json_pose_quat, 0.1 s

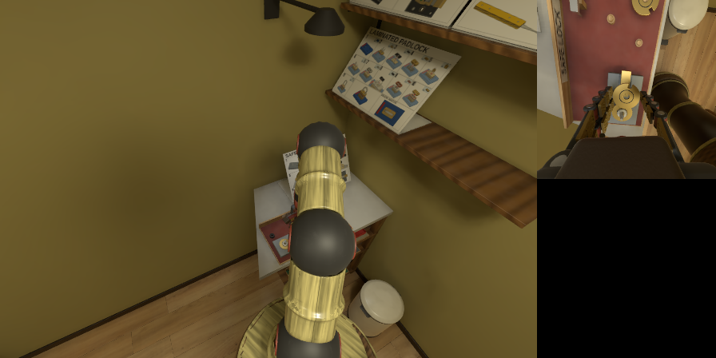R 314 -443 97, 0 -1 -100, -97 26 0, 54. Base. Camera 28 121 1084, 45 -54 -71, -77 -64 0
{"arm": {"position": [0.314, -0.443, 0.097], "rotation": [0.003, 0.610, -0.792, 0.002], "gripper": 0.054}, "base": [0.000, 0.000, 0.000]}

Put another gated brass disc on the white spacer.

{"arm": {"position": [0.334, -0.406, 0.096], "rotation": [-0.001, 0.660, -0.751, 0.001], "gripper": 0.044}}
